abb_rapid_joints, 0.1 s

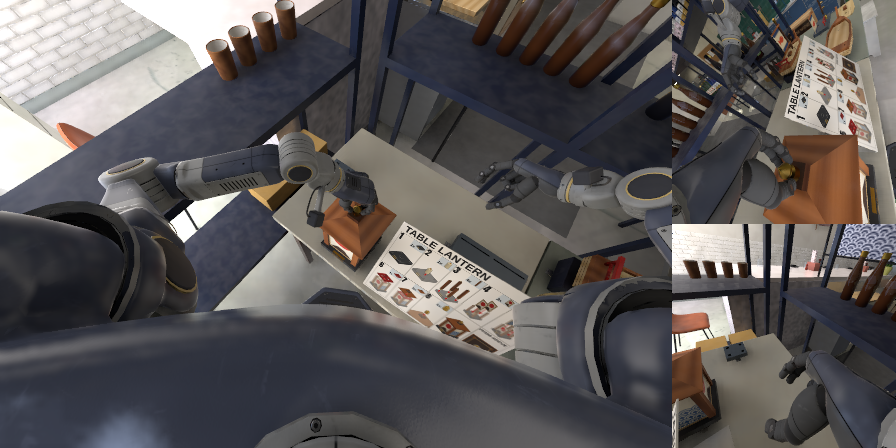R joints 95 79 -99 99 113 -50 -9, 423 -320 332, -8 49 -87, 98 18 0, 58, tips 15 10 125, 24 83 125, 7 83 125, -10 40 66, -21 39 60. L joints 41 60 -97 114 63 -57 -11, 358 -11 282, 8 -2 -100, -15 99 -4, 18, tips 14 -31 124, 24 -65 125, 6 -64 125, -10 -43 56, -22 -42 51. Torso joints 750. Base. Head 8 67. Camera 90 6 806, 38 5 -92, 14 -99 0
T_ROB_R: MoveAbsJ [95.2,78.7,-98.5,99.3,112.9,-49.7,-9.5], vmax, fine, tool0;
T_ROB_R: g_MoveTo 58.2;
T_ROB_R: Set_thumb [14.9,9.9,124.5];
T_ROB_R: Set_index [23.9,82.9,125.4];
T_ROB_R: Set_middle [6.6,83.3,125.1];
T_ROB_R: Set_ring [-9.8,40.1,66.0];
T_ROB_R: Set_little [-20.9,38.7,59.8];
T_ROB_L: MoveAbsJ [41.5,60.4,-96.7,113.6,62.9,-56.7,-11.4], vmax, fine, tool0;
T_ROB_L: g_MoveTo 17.8;
T_ROB_L: Set_thumb [14.4,-31.3,124.3];
T_ROB_L: Set_index [23.8,-64.5,124.9];
T_ROB_L: Set_middle [6.0,-63.7,125.1];
T_ROB_L: Set_ring [-10.0,-42.9,56.2];
T_ROB_L: Set_little [-21.9,-41.8,51.0];
Set_torso [749.9];
Set_base [0.0,0.0,0.0];
Set_head [7.8,67.1];

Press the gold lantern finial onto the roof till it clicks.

T_ROB_R: Set_thumb [15.0,9.8,124.4];
T_ROB_R: Set_index [23.9,83.5,125.4];
T_ROB_R: Set_middle [6.6,83.4,125.1];
T_ROB_R: Set_ring [-9.8,40.2,65.2];
T_ROB_R: Set_little [-20.7,38.6,59.9];
T_ROB_L: MoveAbsJ [41.2,60.9,-95.9,114.1,63.4,-57.4,-10.8], vmax, fine, tool0;
T_ROB_L: g_MoveTo 38.1;
T_ROB_L: Set_thumb [14.9,-18.2,124.3];
T_ROB_L: Set_index [23.8,-77.1,124.9];
T_ROB_L: Set_middle [6.0,-75.3,125.1];
T_ROB_L: Set_ring [-10.0,-41.4,59.2];
T_ROB_L: Set_little [-21.9,-41.3,52.9];
Set_base [-0.1,0.0,0.0];
